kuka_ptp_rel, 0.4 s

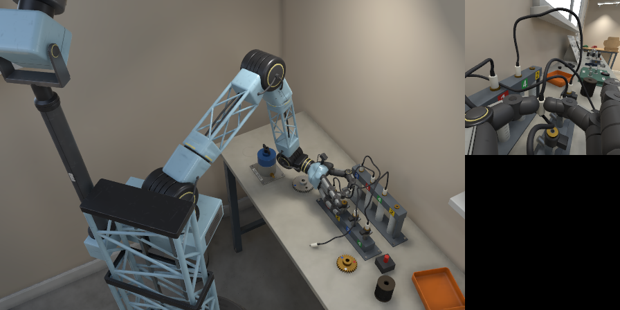R joints 21 60 -5 112 86 -80 83, 481 -501 159, -31 -94 -10, -95 32 0, 5, tips 0 -17 157, 30 103 174, 0 11 160, -30 94 177. Torso joints 636. Base. Camera -743 -604 1523, 65 31 -70, 36 -93 -7

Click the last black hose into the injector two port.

PTP_REL {A1 -0.40, A2 1.93, A3 -0.79, A4 0.63, A5 -4.14, A6 0.65, A7 2.76}
GRIP(0.0)
